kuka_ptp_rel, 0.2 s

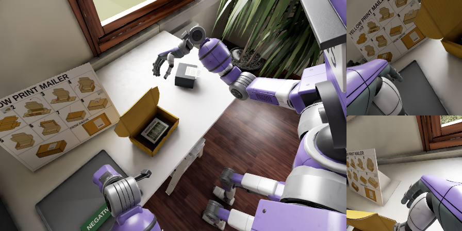R joints 70 24 -1 82 61 -86 33, 623 -186 937, -11 77 -62, 97 -4 -22, 42, tips 15 19 124, 21 75 125, 4 75 125, -13 75 121. L joints 51 47 -21 116 33 -79 24, 525 266 837, 3 11 -99, -99 14 -2, 63, tips 15 7 124, 15 -100 125, 6 -44 74, -10 -40 66. Torso joints 379. Base. Camera 302 250 1464, 26 -46 -85, -85 -53 3

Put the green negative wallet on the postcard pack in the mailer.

R: GRIP(41.7)
L: PTP_REL {A1 -4.18, A2 6.48, A3 5.20, A4 -3.52, A5 9.21, A6 7.01, A7 -4.87}
